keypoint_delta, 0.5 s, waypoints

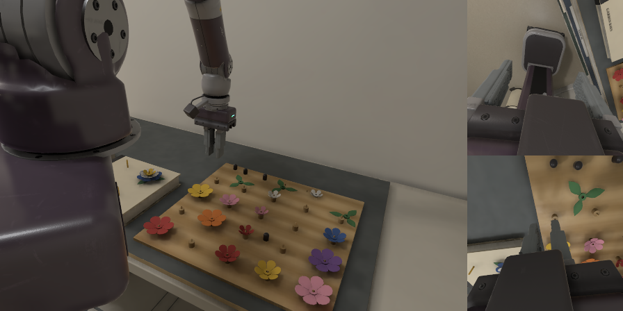R -37 366 760, -1 100 -1, 90 0 -44, 19. L -473 193 489, 0 100 0, 92 0 39, 94. Base. Camera 469, 2 44 90, 100 -4 0

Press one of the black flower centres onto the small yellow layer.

R588531532500500501499501499 L500500500 B500500500
